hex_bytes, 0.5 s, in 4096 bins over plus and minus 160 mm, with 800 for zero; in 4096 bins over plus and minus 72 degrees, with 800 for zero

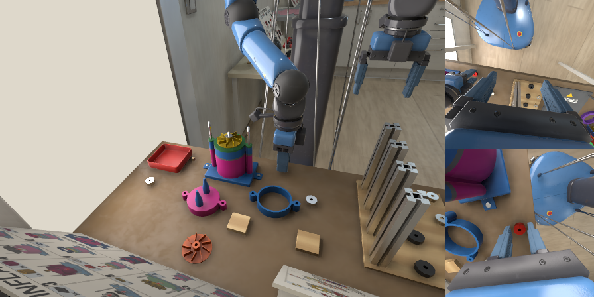R 136 436 494, 0 100 0, 37 0 93, 33. L 360 249 523, 0 100 0, 93 0 -36, 94. Base. Camera 462, -5 60 80, 100 8 0

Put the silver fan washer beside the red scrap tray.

88C7D23CE800800800B80800800800800800800000800800800
